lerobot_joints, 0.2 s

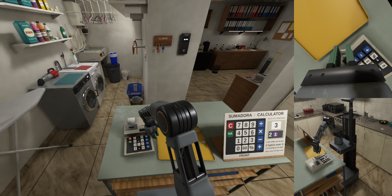R joints -16 31 104 -16 65 -30, 455 65 86, -23 -33 -92, -82 57 0, 18. Torso joints 497. Base. Camera 28 159 702, 82 -7 -57, -9 -100 0
{"j1.pos": -16.2, "j2.pos": 30.9, "j3.pos": 104.1, "j4.pos": -16.1, "j5.pos": 64.6, "j6.pos": -30.0, "grip.pos": 19, "t1.pos": 496.9, "forward.pos": 0.0, "left.pos": 0.0, "turn_left.pos": 0.0}

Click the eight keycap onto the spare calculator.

{"j1.pos": -24.9, "j2.pos": 33.1, "j3.pos": 100.8, "j4.pos": -20.0, "j5.pos": 62.6, "j6.pos": -39.9, "grip.pos": 0, "t1.pos": 496.9, "forward.pos": 0.0, "left.pos": 0.0, "turn_left.pos": 0.0}
